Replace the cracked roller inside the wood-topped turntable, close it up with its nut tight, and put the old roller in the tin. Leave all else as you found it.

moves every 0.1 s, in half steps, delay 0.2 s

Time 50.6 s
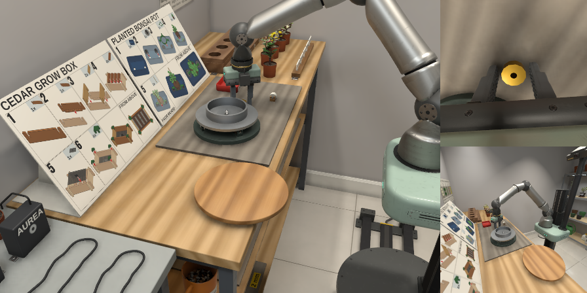C531 R519651567500600500598500519042e602557555

R500436500
R501420491500500500484
R501416476
R501434452e518474475
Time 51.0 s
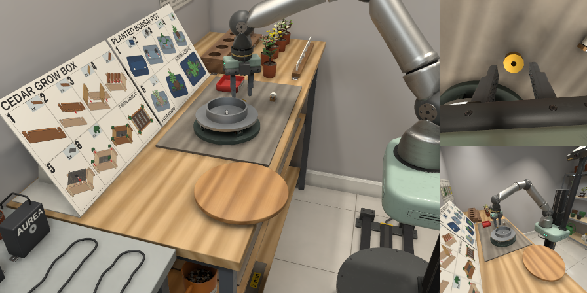C531 R519638566500600500598500518031e605553552

R506464421
R507488404
R506498395500500500500
R506506406
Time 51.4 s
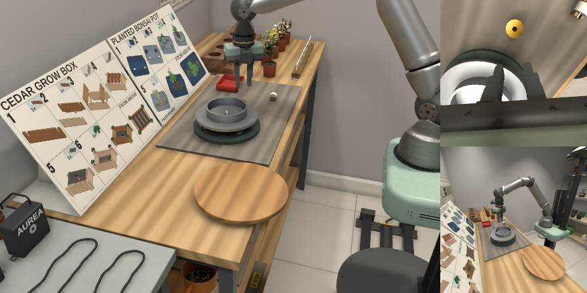C531 R520629550500600500598500519026e607547545

R504518422
R502528449
R501536478
R500536496
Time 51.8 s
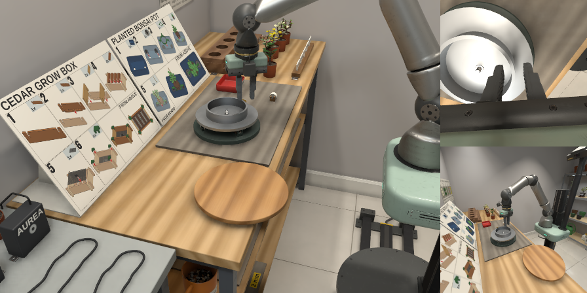C531 R520632533500600500598500518026e606545539

R500532500
R500520500
R500508500
hold
